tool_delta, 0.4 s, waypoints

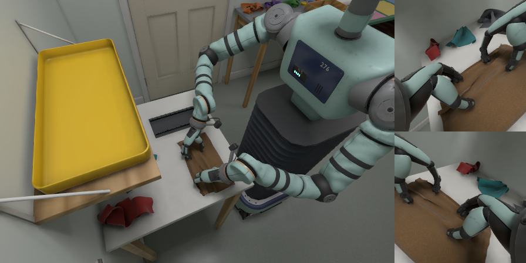R 13 692 402, 27 92 -27, -84 10 -53, 42, tips 13 11 104, 17 66 105, 4 65 105. L 55 692 309, -4 93 38, 96 -7 27, 52, tips 13 -8 104, 17 -71 105, 4 -72 105. Base. Camera 709, 2 80 59, 100 -3 0

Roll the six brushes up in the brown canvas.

R499497504500500500524t500488499i500507500m499515500 L498503503499500500511t499504500i500497500m499491501
